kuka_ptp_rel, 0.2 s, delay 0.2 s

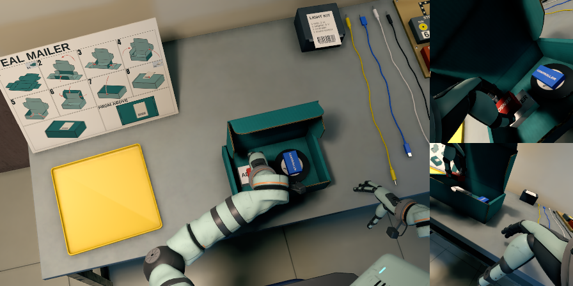R joints -2 70 -34 132 32 -44 87, 323 -230 841, 0 43 -90, 100 0 -1, 81, tips 13 -11 103, 18 89 104, 3 90 105. L joints 47 22 -52 106 52 -117 106, 463 23 892, 0 1 -100, -100 -2 0, 28, tips 13 -17 104, 18 -58 105, 3 -58 106. Torso joints 285. Base. Camera 106 216 2143, 34 -8 -94, -23 -97 0

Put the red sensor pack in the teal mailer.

R: PTP_REL {A1 -0.01, A2 0.12, A3 0.07, A4 0.04, A5 0.06, A6 0.08, A7 0.01}
L: PTP_REL {A1 -0.25, A2 -0.22, A3 -1.45, A4 -2.58, A5 -2.46, A6 3.85, A7 -1.05}
L: GRIP(13.8)
